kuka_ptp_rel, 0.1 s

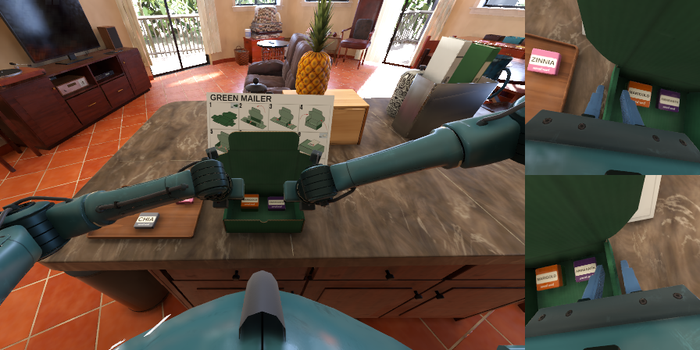R joints 100 29 -123 114 -132 63 -77, 491 -110 66, 55 -1 -83, -1 -100 1, 30. L joints 59 33 -75 113 35 -88 74, 491 101 71, 53 0 -85, 1 -100 0, 30. Torso joints 496. Base. Head 0 43. Camera 112 0 509, 73 0 -68, 0 -100 0

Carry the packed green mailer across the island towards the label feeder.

R: PTP_REL {A1 -2.04, A2 -0.47, A3 -0.81, A4 -0.47, A5 -5.30, A6 0.80, A7 2.95}
L: PTP_REL {A1 -1.85, A2 0.00, A3 -1.53, A4 -0.67, A5 -5.54, A6 2.38, A7 1.62}
